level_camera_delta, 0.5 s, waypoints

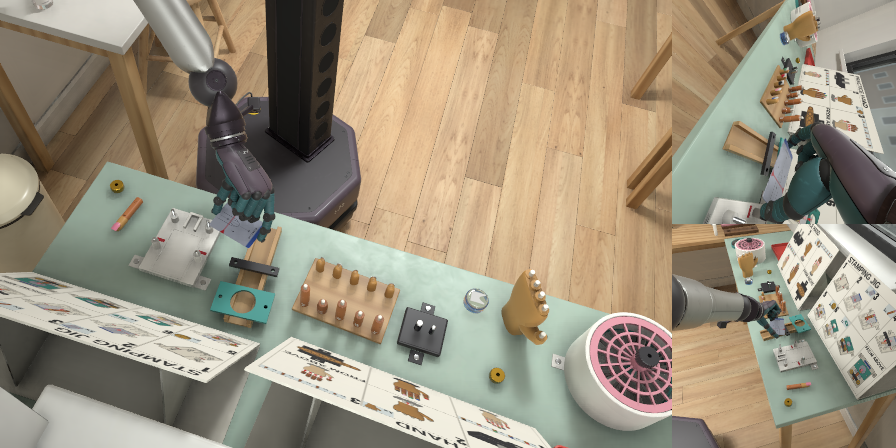R -103 860 541, -29 84 -46, 84 -1 -54, 56, tips 15 -1 125, 15 95 125, 6 44 67, -10 41 60, -22 40 54. Base. Camera 942, 6 84 53, 100 -7 0

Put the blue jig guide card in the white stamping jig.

R449491486511573486485t500507501i501493501m500500500r500500500l500500500
